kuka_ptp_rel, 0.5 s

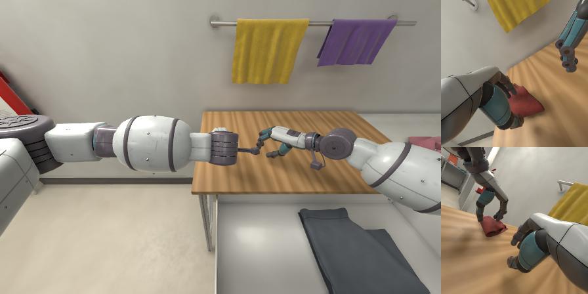R joints 74 65 -54 115 80 -26 -11, 721 -188 220, 32 35 -88, 59 66 47, 30, tips 21 33 153, 30 83 155, 6 84 154. L joints 111 32 -96 119 24 -92 98, 721 -2 212, 28 4 -96, -95 -13 -28, 56, tips 21 -20 153, 30 -96 155, 6 -96 154. Torso joints 382. Base. Head 0 42. Camera 236 0 673, 74 0 -67, 0 -100 0

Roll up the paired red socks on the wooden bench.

R: GRIP(30.6)
L: PTP_REL {A1 -0.64, A2 -0.05, A3 -0.43, A4 -0.05, A5 -1.42, A6 0.03, A7 0.37}
L: GRIP(55.7)
